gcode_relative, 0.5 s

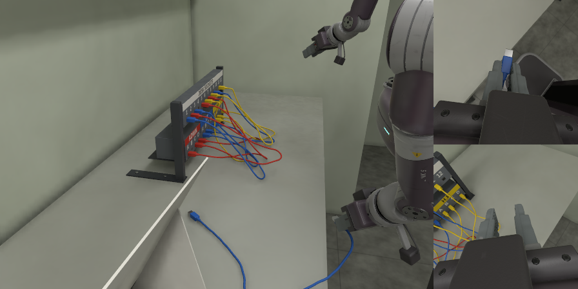R 334 -478 339, 57 -61 -54, -73 -69 1, 28. L 223 197 95, 36 -57 -73, -85 -52 -1, 14. Base. Camera 330 858 563, 24 -88 -41, -97 -26 -1

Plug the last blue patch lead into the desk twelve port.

T1 G91 G1 X32.2 Y101.9 Z-45.9 A1.0 B1.8 C6.2 S27.6
T2 G91 G1 X0.0 Y0.0 Z0.0 A0.0 B0.0 C0.0 S0.3
